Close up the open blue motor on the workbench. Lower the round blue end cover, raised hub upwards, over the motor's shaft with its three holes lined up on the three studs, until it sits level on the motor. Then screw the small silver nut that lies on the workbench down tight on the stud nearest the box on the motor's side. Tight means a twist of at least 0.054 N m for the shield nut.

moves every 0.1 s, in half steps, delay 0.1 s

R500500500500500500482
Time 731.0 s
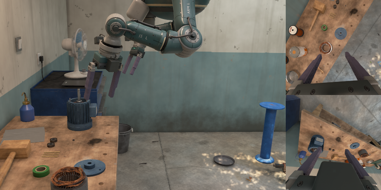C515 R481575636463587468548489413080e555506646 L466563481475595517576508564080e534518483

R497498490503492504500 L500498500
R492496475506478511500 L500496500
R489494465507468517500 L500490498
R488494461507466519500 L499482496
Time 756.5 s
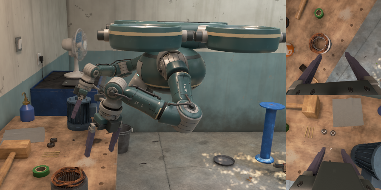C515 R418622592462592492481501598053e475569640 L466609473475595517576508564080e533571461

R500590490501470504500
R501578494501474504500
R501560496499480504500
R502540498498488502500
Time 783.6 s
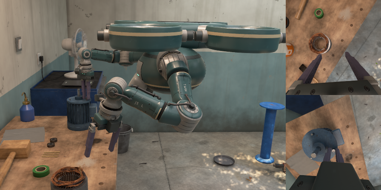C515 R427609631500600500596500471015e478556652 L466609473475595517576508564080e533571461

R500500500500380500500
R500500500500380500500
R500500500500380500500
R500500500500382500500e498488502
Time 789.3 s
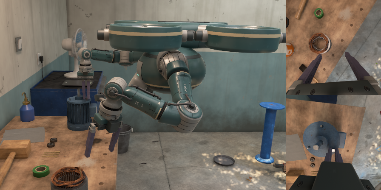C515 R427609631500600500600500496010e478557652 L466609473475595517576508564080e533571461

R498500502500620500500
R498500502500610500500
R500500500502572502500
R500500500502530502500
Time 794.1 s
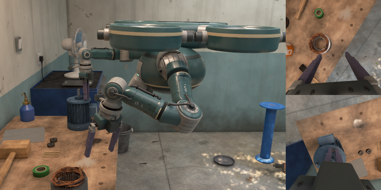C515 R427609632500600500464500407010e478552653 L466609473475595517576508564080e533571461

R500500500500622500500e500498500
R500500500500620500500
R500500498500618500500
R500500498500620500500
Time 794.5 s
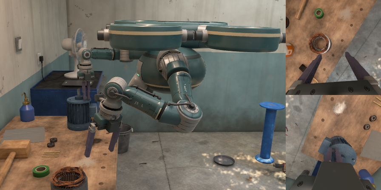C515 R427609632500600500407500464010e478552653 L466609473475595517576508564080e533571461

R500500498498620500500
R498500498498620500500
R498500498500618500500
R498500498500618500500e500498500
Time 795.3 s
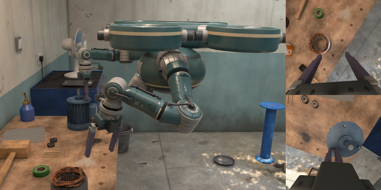C515 R427609632501600500474500597010e478554652 L466609473475595517576508564080e533571461

R498500500498618502500
R498500500500620500500
R498500500500620500500e500498500
R498500500500620500500
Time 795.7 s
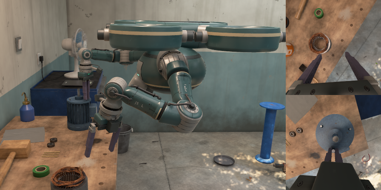C515 R427609631500600500554500584010e478555652 L466609473475595517576508564080e533571461

R498500500500618502500
R498500500500618500500
R498500500500620500500
R498500500500620500500
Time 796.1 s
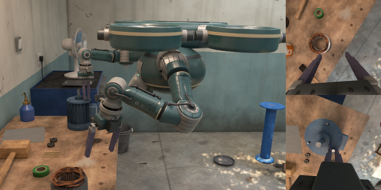C515 R427609631500600500599500517010e478556652 L466609473475595517576508564080e533571461

R498500500500618502500
R498500500500618500500
R498500500500610500500e500504498
R498500500500572500500
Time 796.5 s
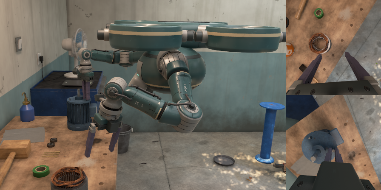C515 R427609631501600500579499439010e478557651 L466609473475595517576508564080e533571461

R500500500500532502500
hold
R500500500500500500500
hold
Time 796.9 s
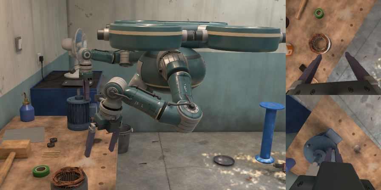C515 R427609631500600500563500423010e478558651 L466609473475595517576508564080e533571461

hold
R500500500500490500510
R500500500500476500505
R500500500500440500500
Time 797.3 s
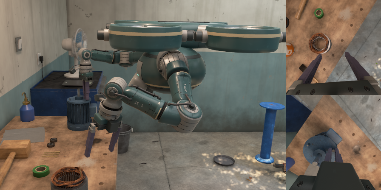C515 R427609631500600500567500426010e478558651 L466609473475595517576508564080e533571461

R500500500500406500500
R500500500500386500500
R500500500500380500500e501488504
R500500500500380500500
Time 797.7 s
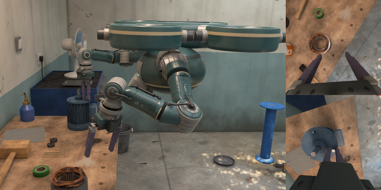C515 R427609631500600500598500481015e478557652 L466609473475595517576508564080e533571461

R498500500500380500500
R500500500500380500500
R500500500500382500500
R500500500500382500500
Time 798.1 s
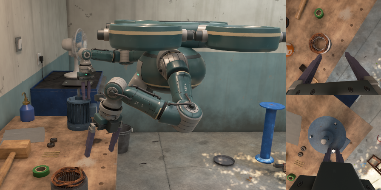C515 R427609631500600500580500560015e478555652 L466609473475595517576508564080e533571461

R500500500500380500500
R500500500500382500500
R500500500500380500500
R500500500500382500500e498488502
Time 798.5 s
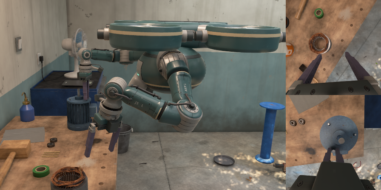C515 R427609631500600500510500600015e478555652 L466609473475595517576508564080e533571461

R500500500500380500500
R500498502500380500500
R500500500500380500500
R500500500500382502500
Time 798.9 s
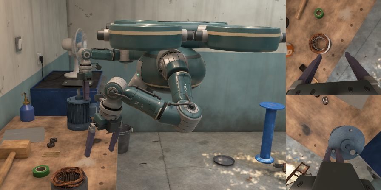C515 R427609631500600500432501574015e478553653 L466609473475595517576508564080e533571461

R500500500500380502500
R500500500500380500500
R500500500500380500500
R500500500500380500500
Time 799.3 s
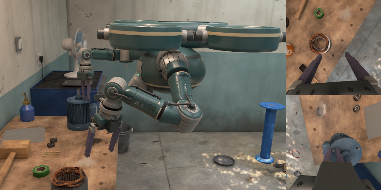C515 R427609632500600500400500500015e478553653 L466609473475595517576508564080e533571461

R500500500500382500500
R500500500500380500500e500490502
R500500500500380500500
R500500500500380502500
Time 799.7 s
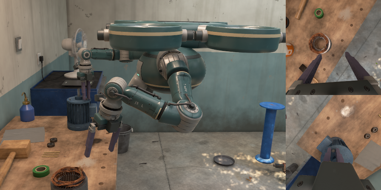C515 R427609632500600500433500426015e478552653 L466609473475595517576508564080e533571461

R500500498500380500500
R500500500500380500500
R500500500500388500500
R500500500500426500500
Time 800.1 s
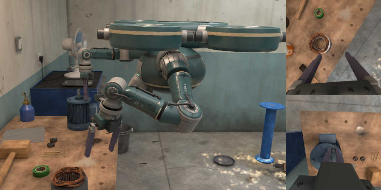C515 R427609631500600500510500400015e478552653 L466609473475595517576508564080e533571461

R500500500500470500500
hold
hold
R500500500500510500485
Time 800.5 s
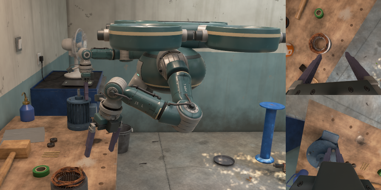C515 R427609631500600500532500405015e478551653 L466609473475595517576508564080e533571461

R500500500500524500500
R500500500500560500500
R500500500500596500500e502498502
R500500500500614500500
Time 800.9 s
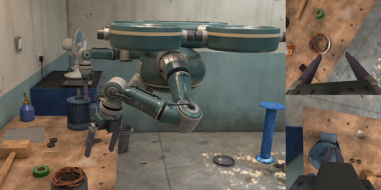C515 R427609631500600500504500400015e478552653 L466609473475595517576508564080e533571461

R500500500500618500500
R500500500500618500500
R500500500500618500500
R500500498500620500500
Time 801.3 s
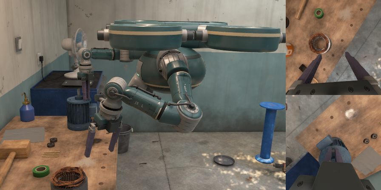C515 R427609632500600500429500429010e478552653 L466609473475595517576508564080e533571461

R500500498500620500500e500500500
R500500498500620500500
R500500498500618500500
R498500498500618500500
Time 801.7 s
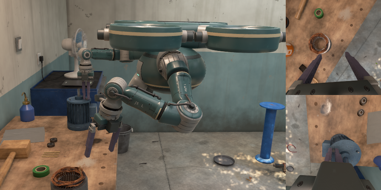C515 R427609632500600500400500505010e478553653 L466609473475595517576508564080e533571461

R498500498498620500500
R498500498498622500500
R498500498500622500500e502502500
R498500498500620500500
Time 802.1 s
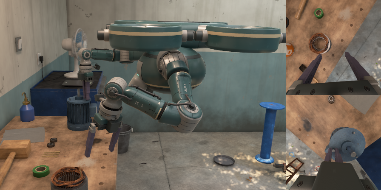C515 R427609632500600500437500578010e478554653 L466609473475595517576508564080e533571461

R498500498500620500500
R498500498500618502500
R498500500500620500500e500500500
R498500500498620500500
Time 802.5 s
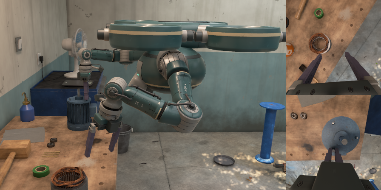C515 R427610631500600501515499599010e478555652 L466609473475595517576508564080e533571461

R498500500498620500500
R498500500500620502500
R498500500502620500500
R498500500500618500500
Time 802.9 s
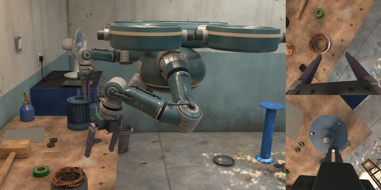C515 R427610631500600500583500555010e478555652 L466609473475595517576508564080e533571461

R498500500500620500500
R498500500500620502500e502502502
R498500500500618502500
R498500500500620500500
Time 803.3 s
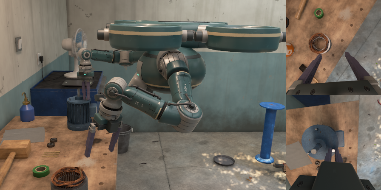C515 R427610631500600500597500476010e478557651 L466609473475595517576508564080e533571461

R498500500500614500500
R498500500500574500500
hold
hold
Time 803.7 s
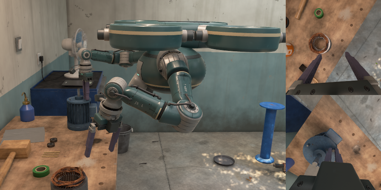C515 R427610631501600500563500423010e478558651 L466609473475595517576508564080e533571461

R500500500500500502500
hold
hold
hold
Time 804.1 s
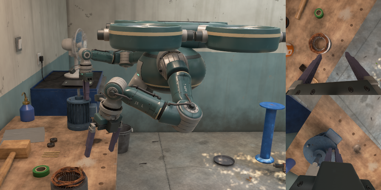C515 R427610631500600500563500422010e478558651 L466609473475595517576508564080e533571461

R500500500500490500510
R500500500500476500505
R500500500500440500500
R500500500500406500500
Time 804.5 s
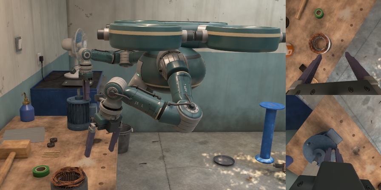C515 R427610631500600500572500430017e478558651 L466609473475595517576508564080e533571461

R500500500500386500500e501490504
R500500500500380500500
R498500500500380500500
R500500500500382500500
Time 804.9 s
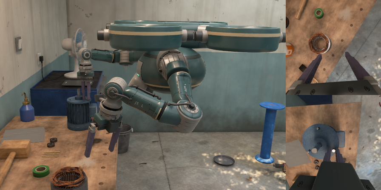C515 R427609631500600500600500502015e478556652 L466609473475595517576508564080e533571461

R500500500500380500500
R500500500500380500500
R500500500500380500500e500492502
R500500500500380500500
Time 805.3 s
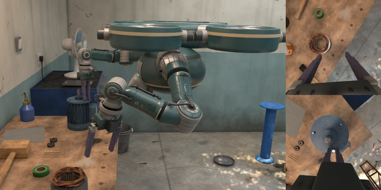C515 R427610631500600500567500575015e478556652 L466609473475595517576508564080e533571461

R500500500500380502500
R500500500500380502500
R500500500500380500500
R500500500502382500500
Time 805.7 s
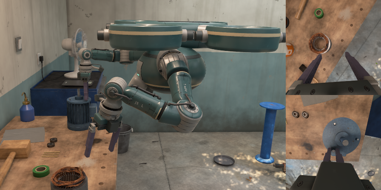C515 R427610631500600500489500599015e478555653 L466609473475595517576508564080e533571461

R500500500500380500500e500492502
R500500502500380500500
R500500502500380500500
R500500498500380500500
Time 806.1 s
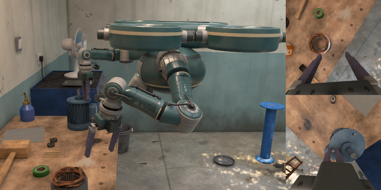C515 R427610632500600500419500559015e478553653 L466609473475595517576508564080e533571461

R500500498500380500500
R500500500500380500500
R500500500500380502500e501490504
R500500500500380502500
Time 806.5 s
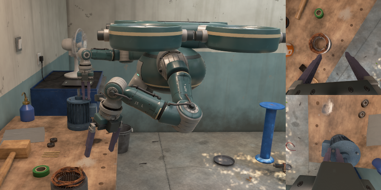C515 R427610631500600500402500479015e478553652 L466609473475595517576508564080e533571461

R500500500500382500500
R500500500500382500500
R500500500500380500500
R500500500500380500500
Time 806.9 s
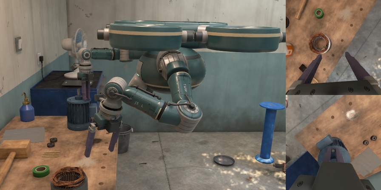C515 R427610631500600500449500414015e478552653 L466609473475595517576508564080e533571461

R500500500500380500500
R500500500500388500500
R500500500500426500500
R500500500500470500500
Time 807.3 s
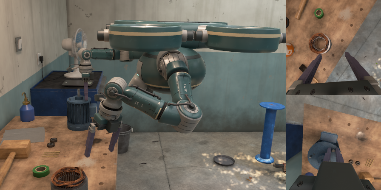C515 R427610631500600500525500403015e478552653 L466609473475595517576508564080e533571461

hold
hold
R500500502500510500485
R500500502500524500500
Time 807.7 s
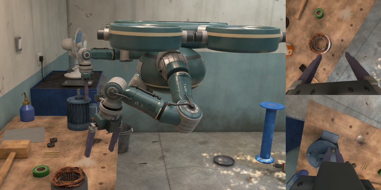C515 R427610631500600500531500405015e478552653 L466609473475595517576508564080e533571461

R500500500500560500500e502496502
R500500500500594500500
R500500500500614500500
R500500500500618500500
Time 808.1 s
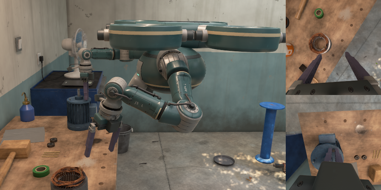C515 R427610632500600500484500401010e478551653 L466609473475595517576508564080e533571461

R500500500500620500500
R500500500500620500500
R500500500500620500500e502498502
R500500498500620500500
